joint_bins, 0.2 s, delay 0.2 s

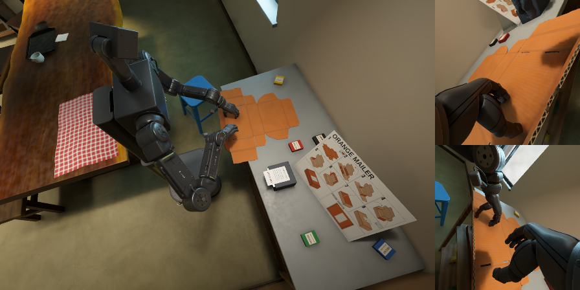R joints 21 57 -59 132 21 -46 32, 384 -108 99, 15 11 -98, 73 66 19, 50, tips 13 8 104, 17 70 105, 3 71 105, -10 71 102, -23 73 92. L joints 8 20 -38 108 12 -65 15, 433 52 15, -1 0 -100, -88 48 1, 49, tips 13 -8 104, 17 -69 105, 3 -69 105, -10 -71 102, -24 -73 92. Torso joints 832. Base. Camera 305 -661 1119, -1 45 -89, 95 -27 -14

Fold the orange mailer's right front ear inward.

112 126 133 128 111 118 147 157 128 128 128 128 128 128 128 128 128 128 128 128 128 128 128 128 128 128 128 128 128 128 162 128 128 128 128 127 128 128 127 128 128 128 128 128 128 128 128 128 128 128
